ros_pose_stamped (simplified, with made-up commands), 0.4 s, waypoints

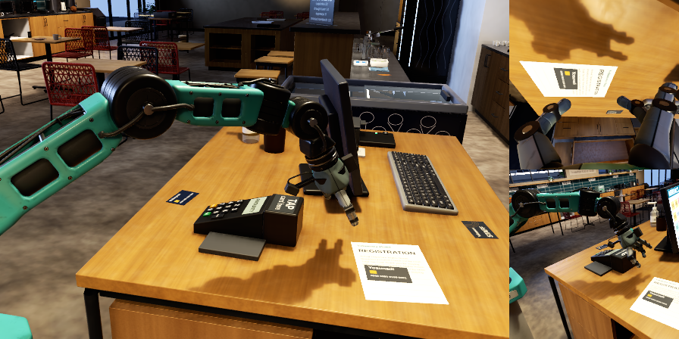R 448 -597 103, 17 -44 -88, 95 31 2, 60, tips 0 -38 115, 19 85 110, 0 37 116, -19 86 108. Camera -429 -573 517, 92 18 -36, 20 -98 2
pose: {position: {x: 0.4482, y: -0.5973, z: 0.1025}, orientation: {x: 0.573, y: 0.783, z: -0.132, w: 0.203}}
gripper: {position: 0.0603}
thumb: {thumb_x: 0.0000, thumb_y: -0.0385, thumb_z: 0.1145}
index: {index_x: 0.0193, index_y: 0.0849, index_z: 0.1098}
middle: {middle_x: 0.0000, middle_y: 0.0366, middle_z: 0.1161}
ring: {ring_x: -0.0193, ring_y: 0.0863, ring_z: 0.1081}

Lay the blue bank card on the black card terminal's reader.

pose: {position: {x: 0.5112, y: -0.4604, z: 0.1326}, orientation: {x: 0.442, y: 0.883, z: -0.082, w: 0.133}}
gripper: {position: 0.0605}
thumb: {thumb_x: 0.0000, thumb_y: -0.0382, thumb_z: 0.1140}
index: {index_x: 0.0193, index_y: 0.0867, index_z: 0.1087}
middle: {middle_x: 0.0000, middle_y: 0.0367, middle_z: 0.1168}
ring: {ring_x: -0.0193, ring_y: 0.0862, ring_z: 0.1081}
